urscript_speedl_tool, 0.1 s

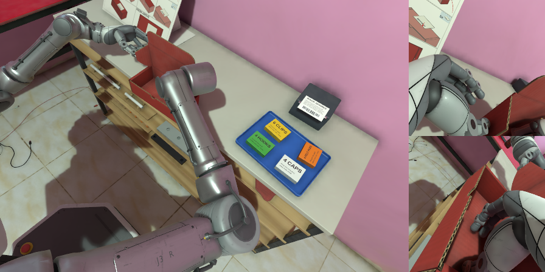R -52 592 515, 11 97 21, -77 -5 64, 47, tips 13 19 134, 26 83 136, 7 83 135, -11 43 72. L -160 507 648, 74 31 -60, -63 0 -78, 31, tips 15 -29 133, 26 -76 135, 7 -76 135, -11 -43 72. Base. Camera 1372, 7 84 53, 100 -9 0

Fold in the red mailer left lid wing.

speedl(in_tool([0.000, 0.000, 0.000, 0.00, 0.00, 0.00]), a=5) # right
rq_move(176) # right
set_thumb([0.000, 0.000, 0.000]) # right
set_index([0.000, 0.000, 0.000]) # right
set_middle([0.000, 0.000, 0.000]) # right
set_ring([0.000, 0.000, 0.000]) # right
speedl(in_tool([0.042, -0.001, 0.070, 0.00, 0.00, 0.00]), a=5) # left
rq_move(166) # left
set_thumb([0.000, 0.000, 0.000]) # left
set_index([0.000, 0.000, 0.000]) # left
set_middle([0.000, 0.000, 0.000]) # left
set_ring([0.000, 0.000, 0.000]) # left
set_base([0.000, 0.000, 0.00])
